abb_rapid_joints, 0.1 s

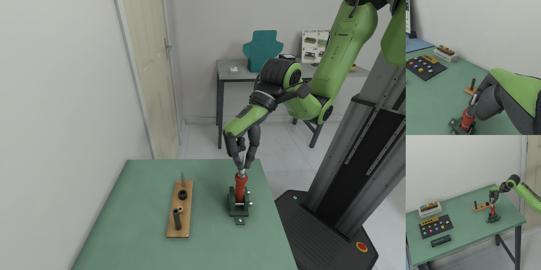R joints 15 -2 115 -87 30, 557 -124 165, 16 33 -93, 92 -39 1, 0, tips 15 39 124, 16 54 126, 7 45 63, -10 43 56. Torso joints 756. Base. Camera 813 81 473, -47 -67 -57, -81 59 -2
MoveAbsJ [15.4,-2.0,114.7,-87.3,29.9], vmax, fine, tool0;
g_MoveTo 0.0;
Set_thumb [14.8,38.6,124.2];
Set_index [16.3,53.8,125.6];
Set_middle [6.6,44.8,63.1];
Set_ring [-10.0,42.9,55.7];
Set_torso [756.3];
Set_base [0.0,0.0,0.0];

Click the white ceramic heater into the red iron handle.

MoveAbsJ [15.5,-2.0,115.0,-87.5,29.9], vmax, fine, tool0;
Set_thumb [15.2,42.5,123.2];
Set_index [16.8,50.7,124.6];
Set_middle [6.6,44.9,63.0];
Set_ring [-10.0,42.9,55.6];
Set_base [-0.1,0.0,0.0];
